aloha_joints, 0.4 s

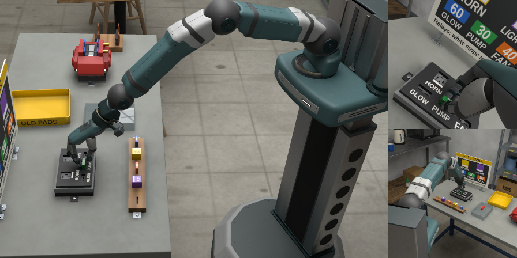R joints 9 66 68 7 13, 781 -87 61, 5 13 -99, 94 -33 1, 3, tips 14 37 125, 20 55 126, 4 55 125. Torso joints 741. Base. Camera 1096 1080 1206, -39 -66 -64, -89 45 7
[0.151, 1.160, 1.188, 0.129, 0.235, 0.03, 0.014, 0.037, 0.125, 0.020, 0.055, 0.126, 0.004, 0.055, 0.125, 0.741, 0.000, 0.000, 0.000]

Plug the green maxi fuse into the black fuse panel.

[0.153, 1.214, 1.164, 0.097, 0.282, 0.00, 0.021, 0.078, 0.101, 0.019, 0.027, 0.110, 0.005, 0.042, 0.118, 0.741, 0.000, 0.000, 0.000]
